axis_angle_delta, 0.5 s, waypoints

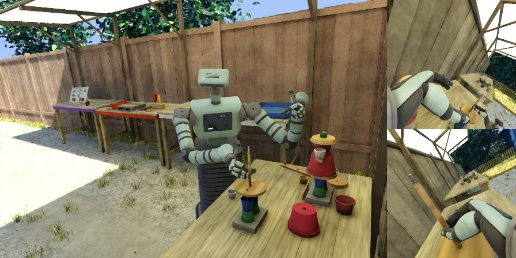R 741 59 228, 66 71 -22, 73 -68 0, 7, tips 13 26 104, 17 45 106, 4 46 105. L 497 324 410, 40 -88 -26, -91 -42 0, 66, tips 13 0 104, 18 -78 105, 3 -78 105. Base. Camera 1710 -148 728, -96 -1 -28, 2 100 -8

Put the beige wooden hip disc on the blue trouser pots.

right position: 0.0 -0.1 -2.1; rotation: -0.02 0.12 -0.99 0.6; gripper: 0.0; thumb: 0.2 1.1 -0.3; index: 0.0 -0.8 -0.3; middle: -0.1 -0.2 -0.2
left position: 0.0 0.0 0.0; gripper: 6.6; thumb: 0.0 0.0 0.0; index: 0.0 0.0 0.0; middle: 0.0 0.0 0.0
base: 0.0 0.0 0.0
